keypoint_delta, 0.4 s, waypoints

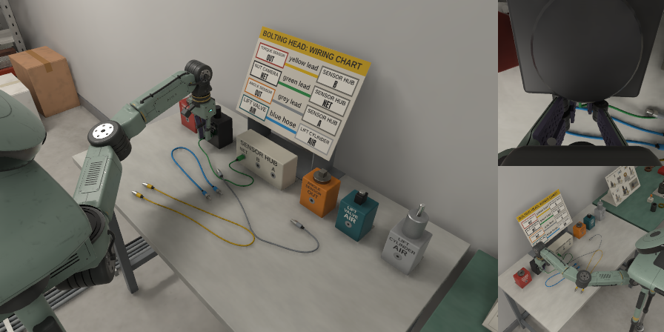R -154 743 1126, 2 100 4, 71 1 -70, 13. Base. Camera 801, 0 62 78, 100 -1 0

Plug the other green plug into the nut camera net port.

R500499500509500491491499509 B500500500
